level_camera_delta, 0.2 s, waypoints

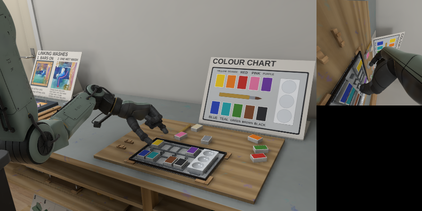R -40 458 975, 62 63 -47, 61 -1 79, 48, tips 19 10 149, 20 102 150, 8 52 89, -13 49 79. Camera 1348, -3 33 94, 100 8 0

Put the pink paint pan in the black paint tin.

R539500534499507498501t500500500i500500500m500500500r500500500
